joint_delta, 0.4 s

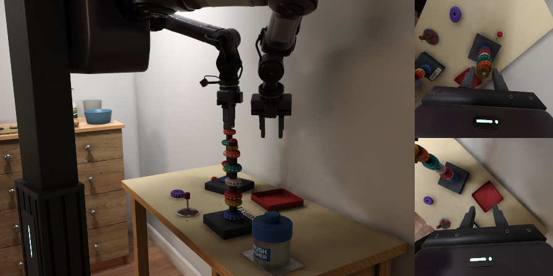R joints 83 72 -103 117 -50 -14 -86, 460 -246 993, 31 21 -93, 57 -82 0, 40. L joints 91 2 -110 72 -71 8 96, 502 -31 988, 0 -1 -100, 91 42 0, 39. Torso joints 862. Base. Camera -467 -968 1214, 67 72 -20, 73 -68 -2

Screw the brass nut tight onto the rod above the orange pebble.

L500500500500500500499461 B500500500
